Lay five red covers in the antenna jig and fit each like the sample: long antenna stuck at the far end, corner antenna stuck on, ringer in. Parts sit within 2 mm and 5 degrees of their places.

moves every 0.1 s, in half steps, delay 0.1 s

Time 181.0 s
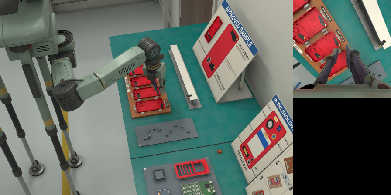C544 R503780552514598513590494456022e418736499

R545494488510538495500
R543496488510538497500
R543496488508538494500
R542496489508538494500
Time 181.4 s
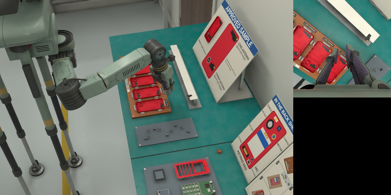C544 R512779550519597515576495435022e421735500

R545496488509538493500
R545498488507538492500
R543500488507538492500
R543500488507538492500
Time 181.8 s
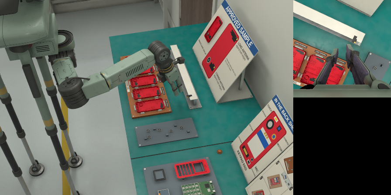C544 R522778548529595514552497415022e423734501

R545500488507538492500
R543504488505538491500
R538508488503536491500
R524512494503524492500
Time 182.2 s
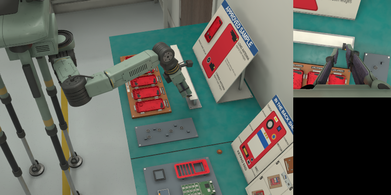C544 R530778545536593510529499404022e426733502

R510516497501514496500
hold
R500504500
hold
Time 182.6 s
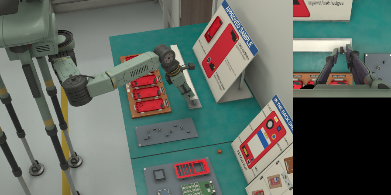C544 R533781544540591507517500401022e427733502

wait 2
R500506500
R500512500
R500514500
R500510500
